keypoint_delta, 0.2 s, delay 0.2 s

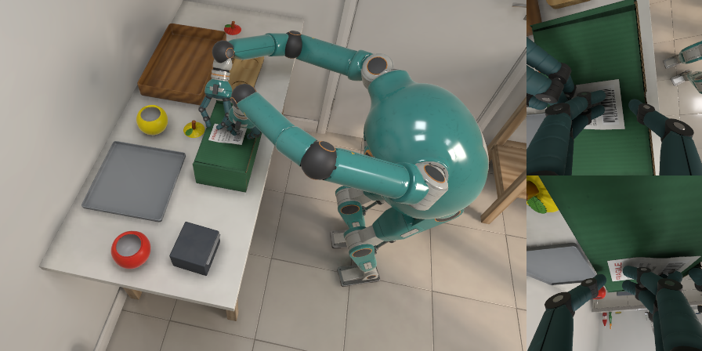R -131 1051 927, -13 76 -64, 97 -3 -23, 22, tips 0 -20 146, 12 20 147, -12 19 147. L -38 1050 892, -5 96 27, 92 15 -37, 33, tips 0 29 145, 12 -20 146, -12 -21 147. Base. Camera 1968, 3 82 57, 100 -3 0

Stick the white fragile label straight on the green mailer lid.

R499505500496500501505500499t500500500i500500501m500500500 L528483481495499502503500499t500495501i500499500m500499500 B500500500
